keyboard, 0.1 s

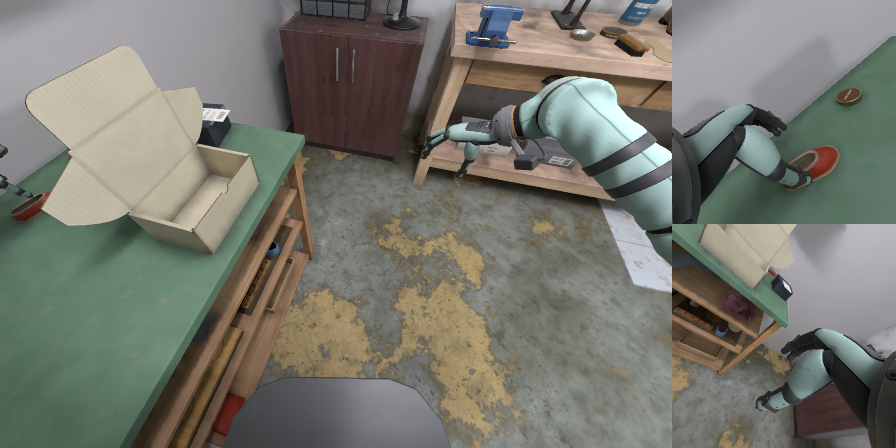R 224 351 402, -14 99 10, -80 -17 58, 67, tips 12 0 105, 18 79 106, 3 79 105. L -727 401 385, -4 95 30, 90 17 -41, 67, tips 13 0 104, 18 -79 106, 3 -79 105. Base. Head 1 44. Camera 1298, 0 82 57, 100 0 0

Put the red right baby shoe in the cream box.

L> f1 q1 x1
